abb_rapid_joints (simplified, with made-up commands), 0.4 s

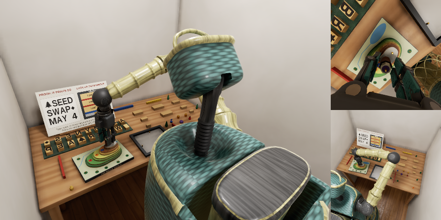R joints 123 18 69 115 -64 -69 -30, 563 103 123, 0 0 -100, -89 -45 0, 38. Torso joints 516. Base. Camera -219 348 740, 69 -54 -49, -59 -80 5
MoveAbsJ [123.2,17.8,68.7,114.9,-63.9,-69.2,-30.3], v10, fine, tool0;
g_MoveTo 38.3;
Set_torso [516.2];
Set_base [0.0,0.0,0.0];

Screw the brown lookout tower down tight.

MoveAbsJ [117.1,19.7,75.0,114.8,-68.3,-75.3,-77.6], v80, fine, tool0;
Set_base [-0.1,0.0,0.0];
